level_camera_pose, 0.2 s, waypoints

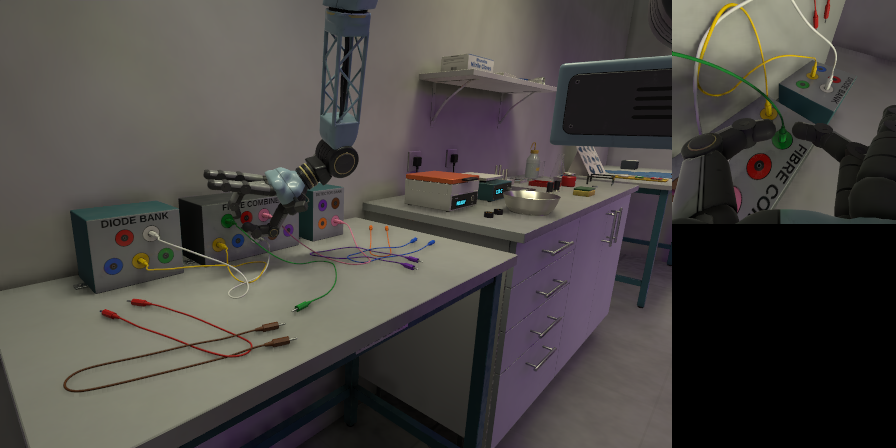R -221 222 911, -81 55 -22, -43 -80 -41, 19, tips 0 -22 158, 30 125 157, 0 20 160, -30 124 157. Camera 330, 0 24 97, 100 -2 0
R445555478419555478457420459019t500500500i500500500m500500500r500500500

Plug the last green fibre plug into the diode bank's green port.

R449552477419555478457420459024t500498500m500502500
